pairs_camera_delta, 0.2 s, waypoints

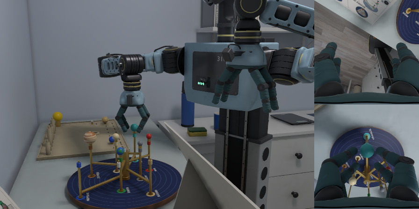R -85 80 1058, 1 98 21, 99 2 -13, 35, tips 19 -25 131, 19 26 131, -19 24 131, -19 -24 131. L 205 -7 712, 0 98 21, -70 -14 70, 112, tips 19 66 131, 19 -66 131, -19 -66 131, -19 66 131. Base. Camera 448, 0 -98 -21

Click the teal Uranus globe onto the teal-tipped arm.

R: position x=+0 y=-16 z=-4 grip=-2 thumb thumb_x=+0 thumb_y=+0 thumb_z=+0 index index_x=+0 index_y=-2 index_z=+0 middle middle_x=+0 middle_y=+0 middle_z=+0 ring ring_x=+0 ring_y=-1 ring_z=+0 | L: position x=+0 y=+0 z=+0 | base forward=+0 left=+0 turn_left=+0.0
